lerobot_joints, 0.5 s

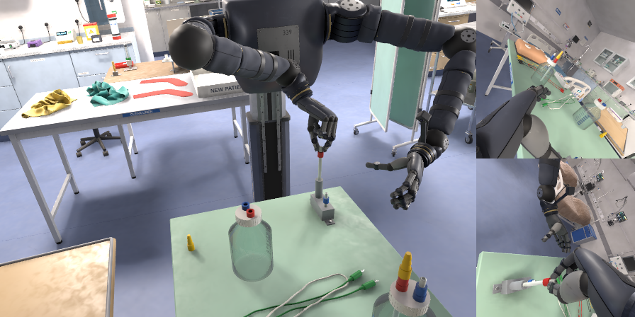R joints 98 8 -115 133 34 -75 79, 351 58 199, 29 -15 -95, 56 83 5, 0, tips 15 38 124, 17 57 125, 6 44 70, -10 40 62, -21 39 56. L joints 64 65 -114 99 48 32 94, 463 170 141, -7 -96 -26, -100 7 0, 96, tips 15 30 112, 21 -124 112, 4 -124 114, -13 -125 110, -29 -120 89. Torso joints 771. Base. Camera 1173 -233 652, -87 7 -48, 12 99 -8
{"right_j1.pos": 97.5, "right_j2.pos": 7.7, "right_j3.pos": -114.9, "right_j4.pos": 132.9, "right_j5.pos": 33.8, "right_j6.pos": -75.1, "right_j7.pos": 79.3, "right_grip.pos": 0, "right_thumb_x.pos": 15.2, "right_thumb_y.pos": 37.9, "right_thumb_z.pos": 124.0, "right_index_x.pos": 16.7, "right_index_y.pos": 56.6, "right_index_z.pos": 125.0, "right_middle_x.pos": 6.2, "right_middle_y.pos": 43.9, "right_middle_z.pos": 70.3, "right_ring_x.pos": -9.6, "right_ring_y.pos": 40.0, "right_ring_z.pos": 62.1, "right_little_x.pos": -20.8, "right_little_y.pos": 39.3, "right_little_z.pos": 55.9, "left_j1.pos": 64.1, "left_j2.pos": 65.1, "left_j3.pos": -113.6, "left_j4.pos": 99.5, "left_j5.pos": 48.2, "left_j6.pos": 32.1, "left_j7.pos": 93.5, "left_grip.pos": 100, "left_thumb_x.pos": 14.9, "left_thumb_y.pos": 30.4, "left_thumb_z.pos": 112.5, "left_index_x.pos": 20.8, "left_index_y.pos": -123.5, "left_index_z.pos": 112.0, "left_middle_x.pos": 3.9, "left_middle_y.pos": -124.3, "left_middle_z.pos": 113.8, "left_ring_x.pos": -12.6, "left_ring_y.pos": -125.1, "left_ring_z.pos": 110.2, "left_little_x.pos": -29.1, "left_little_y.pos": -120.4, "left_little_z.pos": 89.0, "t1.pos": 770.6, "forward.pos": 0.0, "left.pos": 0.0, "turn_left.pos": 0.0}

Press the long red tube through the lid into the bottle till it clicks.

{"right_j1.pos": 109.4, "right_j2.pos": 16.9, "right_j3.pos": -100.8, "right_j4.pos": 135.9, "right_j5.pos": 54.7, "right_j6.pos": -71.3, "right_j7.pos": 66.5, "right_grip.pos": 0, "right_thumb_x.pos": 16.0, "right_thumb_y.pos": 48.7, "right_thumb_z.pos": 120.0, "right_index_x.pos": 18.1, "right_index_y.pos": 46.4, "right_index_z.pos": 121.5, "right_middle_x.pos": 6.2, "right_middle_y.pos": 43.9, "right_middle_z.pos": 65.4, "right_ring_x.pos": -9.5, "right_ring_y.pos": 41.0, "right_ring_z.pos": 57.4, "right_little_x.pos": -20.8, "right_little_y.pos": 39.9, "right_little_z.pos": 52.5, "left_j1.pos": 64.1, "left_j2.pos": 65.0, "left_j3.pos": -113.5, "left_j4.pos": 99.6, "left_j5.pos": 48.3, "left_j6.pos": 31.9, "left_j7.pos": 93.4, "left_grip.pos": 100, "left_thumb_x.pos": 14.4, "left_thumb_y.pos": 31.2, "left_thumb_z.pos": 111.9, "left_index_x.pos": 20.7, "left_index_y.pos": -123.2, "left_index_z.pos": 112.5, "left_middle_x.pos": 3.8, "left_middle_y.pos": -124.5, "left_middle_z.pos": 113.7, "left_ring_x.pos": -12.7, "left_ring_y.pos": -125.3, "left_ring_z.pos": 110.1, "left_little_x.pos": -29.0, "left_little_y.pos": -120.6, "left_little_z.pos": 88.8, "t1.pos": 770.3, "forward.pos": -0.1, "left.pos": 0.0, "turn_left.pos": 0.0}
